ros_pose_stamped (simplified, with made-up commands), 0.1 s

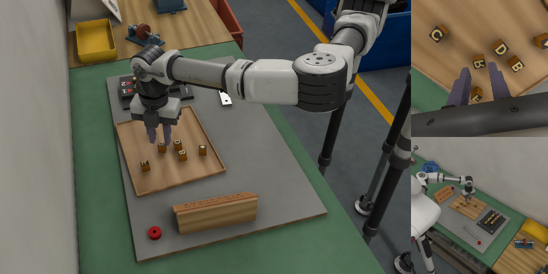R 755 22 66, 0 0 -100, -88 47 -1, 28. Base. Camera 822 780 772, -17 -71 -68, -96 26 -3
pose: {position: {x: 0.7550, y: 0.0223, z: 0.0656}, orientation: {x: -0.514, y: 0.858, z: -0.003, w: 0.000}}
gripper: {position: 0.0282}
base: {forward: 0.0000, left: 0.0000, turn_left: 0.000}

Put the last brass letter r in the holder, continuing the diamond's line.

pose: {position: {x: 0.7545, y: 0.0223, z: 0.0566}, orientation: {x: -0.516, y: 0.857, z: -0.003, w: 0.001}}
base: {forward: 0.0001, left: 0.0000, turn_left: 0.000}
